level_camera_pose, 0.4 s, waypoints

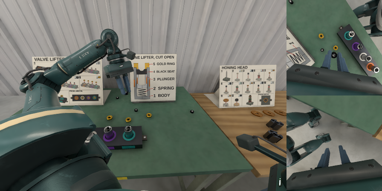R 248 319 38, 0 100 1, 78 0 62, 30. L -79 218 375, 23 94 -25, -72 0 -69, 18. Base. Head 42 33. Camera 384, 0 54 84, 100 0 0
R562580259500600501578500562030 L480555344523594475428500431018 B500500500 E500500

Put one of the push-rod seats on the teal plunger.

L484564323511596473407500463000
